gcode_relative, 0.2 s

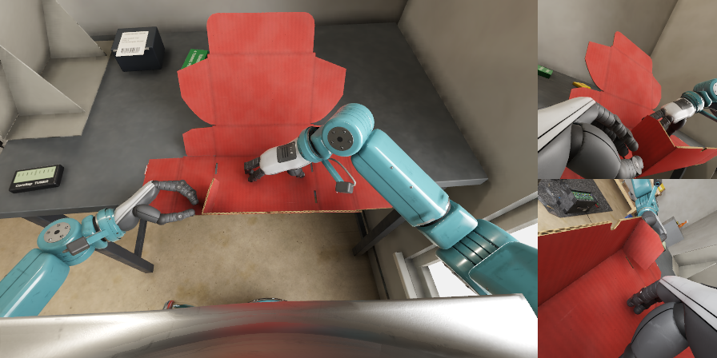R 430 -32 864, 25 2 -97, -1 100 2, 96, tips 15 -11 123, 21 105 125, 4 104 125. L 346 148 888, -14 -95 -27, -96 20 -20, 9, tips 16 -37 122, 21 -59 123, 4 -64 123. Base. Camera 125 -3 1368, 51 -2 -86, -4 -100 0

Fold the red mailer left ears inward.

T1 G91 G1 X0.0 Y0.4 Z-0.5 A0.0 B0.0 C0.0 S85.9
T1 M100 (thumb) 0.2 1.7 0.2
T1 M100 (index) -0.2 -1.3 0.8
T2 G91 G1 X33.8 Y28.4 Z1.3 A4.3 B4.8 C0.7 S30.2
T2 M100 (thumb) -0.9 7.7 2.2
T2 M100 (index) -0.4 -4.5 2.1
T2 M100 (middle) 0.0 -2.9 2.0
